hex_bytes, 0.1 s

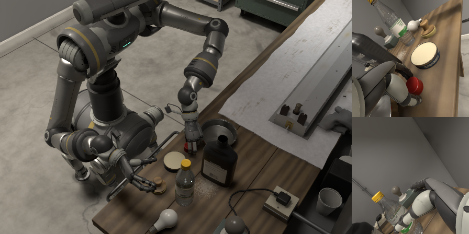R -60 949 640, 99 14 0, 0 0 -100, 81, tips 13 -10 103, 18 89 104, 3 90 105, -10 90 102, -23 87 86. L 64 1088 856, 0 100 0, -24 0 97, 48, tips 13 -9 104, 20 -70 105, 5 -70 105, -8 -34 56, -18 -32 50. Camera 1106, 1 73 68, 100 -1 0

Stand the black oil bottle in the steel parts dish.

80080080080080080000080080080080080080080080080080080080080080080080080080080080080083C80080080080080080080080C800800800800800800800
